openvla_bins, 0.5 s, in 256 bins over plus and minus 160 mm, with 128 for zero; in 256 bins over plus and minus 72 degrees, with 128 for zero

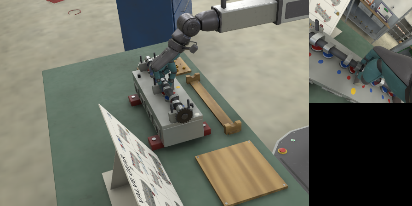R 38 -65 1412, 12 85 51, -96 23 -16, 0, tips 14 33 121, 16 62 122, 7 31 67, -8 29 65, -17 31 57. Base. Camera 850, -12 -83 -55

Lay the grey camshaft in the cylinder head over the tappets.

128 129 130 128 128 128 0 128 128 128 128 128 128 128 128 128 128 128 128 128 128 128 128 128 128
